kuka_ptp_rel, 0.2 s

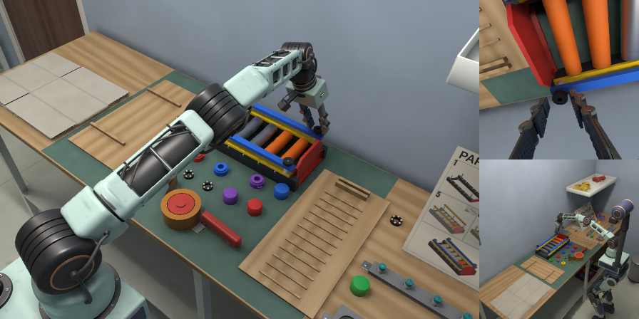R joints 12 68 31 39 -44 60 15, 815 -76 130, 34 -18 -92, 7 98 -16, 40. Torso joints 371. Base. Camera -100 -461 924, 57 42 -70, 61 -79 2

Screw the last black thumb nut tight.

PTP_REL {A1 3.04, A2 2.17, A3 7.47, A4 -2.52, A5 -2.07, A6 2.09, A7 -25.23}
